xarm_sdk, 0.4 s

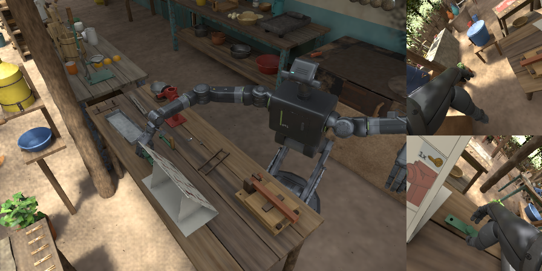R 592 -617 53, 0 0 -100, 97 -26 0, 40, tips 15 20 125, 23 74 126, 6 74 125, -10 40 66, -21 39 60. L 352 454 398, 0 0 -100, -100 0 0, 96, tips 15 12 123, 21 -106 124, 4 -106 125, -13 -107 122, -28 -104 102. Base. Camera 1216 359 1171, -56 -49 -67, -62 78 -5
right.set_servo_cartesian([592.3, -617.1, 53.0, -179.8, -0.1, 75.2])
right.set_gripper_position(350)
right.move_thumb(14.6, 19.6, 124.5)
right.move_index(23.5, 74.5, 125.6)
right.move_middle(6.5, 74.0, 125.5)
right.move_ring(-9.8, 40.0, 66.1)
right.move_little(-21.5, 39.2, 59.8)
left.set_servo_cartesian([351.9, 454.0, 397.7, 180.0, -0.1, -89.9])
left.set_gripper_position(850)
left.move_thumb(15.1, 12.0, 123.1)
left.move_index(21.1, -105.7, 124.2)
left.move_middle(4.0, -106.2, 125.3)
left.move_ring(-12.5, -106.9, 121.5)
left.move_little(-28.1, -104.4, 102.2)
base.move(0.0, 0.0, 0.0)

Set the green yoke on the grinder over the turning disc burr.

right.set_servo_cartesian([592.8, -616.7, 29.2, -179.9, -0.1, 75.1])
right.set_gripper_position(354)
right.move_thumb(14.8, 19.3, 124.6)
right.move_index(23.5, 74.6, 125.6)
right.move_middle(6.5, 74.1, 125.5)
right.move_little(-21.3, 39.2, 59.9)
left.set_servo_cartesian([351.9, 453.8, 397.8, 180.0, -0.2, -89.9])
left.move_thumb(15.0, 12.0, 123.1)
